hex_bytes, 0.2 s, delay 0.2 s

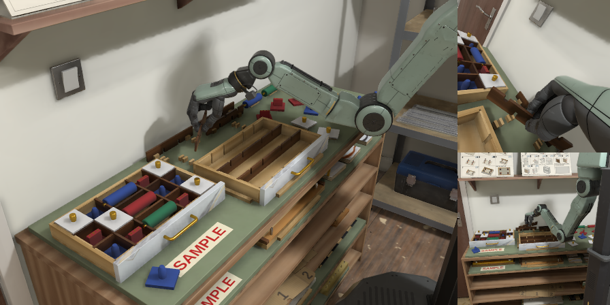R -87 649 1243, -25 97 3, -96 -25 9, 0, tips 20 45 148, 31 65 150, 9 65 150, -13 51 69. Base. Camera 777, 0 51 86, 100 1 0

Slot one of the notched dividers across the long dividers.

8757147C683C85F63AFFF800800800800800800800800800800800800800800800
